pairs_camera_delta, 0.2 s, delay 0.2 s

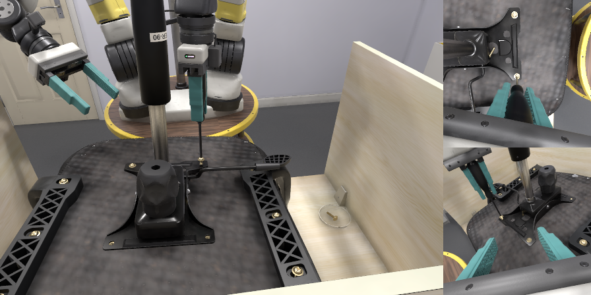R -269 -106 660, 74 67 0, -46 51 -73, 74. L -48 -77 640, -1 86 51, 16 -50 85, 27. Camera 645, -2 -83 -56

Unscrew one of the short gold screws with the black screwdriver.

R: position x=+0 y=+0 z=+0 | L: position x=+0 y=+3 z=-1 rotation rx=+0.3 ry=-43.0 rz=-25.4 grip=-27
